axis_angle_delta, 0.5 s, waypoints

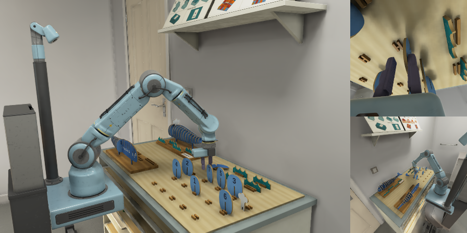R 576 -179 880, -1 -5 -100, 97 -26 0, 23. Base. Camera -175 -1197 1362, 48 85 -19, 87 -50 -2

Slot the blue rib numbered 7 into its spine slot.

position: 0.0 0.0 0.0; rotation: -0.01 -0.03 -1.00 0.4; gripper: 0.0
base: 0.0 0.0 0.0
